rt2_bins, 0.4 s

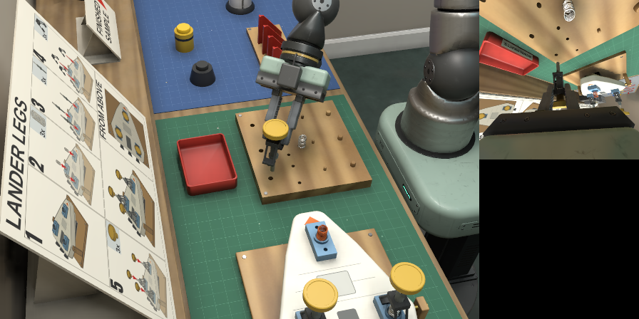R 426 122 116, 40 59 -70, -82 57 0, 21. Camera 641 798 796, -15 -67 -72, -98 21 1

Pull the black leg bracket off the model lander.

0 129 126 118 128 128 128 255
